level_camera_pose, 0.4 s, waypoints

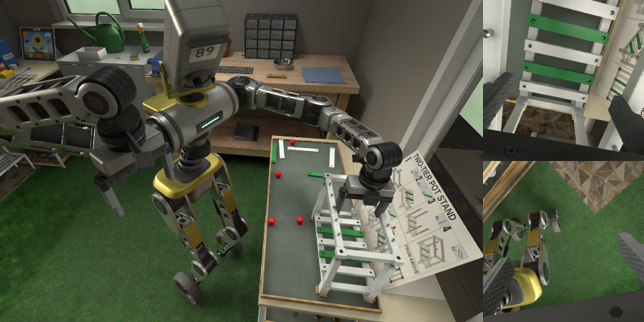R -194 371 340, 0 100 0, -62 0 -78, 110. L 334 593 458, 0 100 0, 99 0 -13, 102. Base. Camera 844, -1 66 76, 100 1 0
R451593335500600500438500422110 L584648365500600500599500487102 B500500500

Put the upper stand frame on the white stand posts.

L583651364500600500599500487110
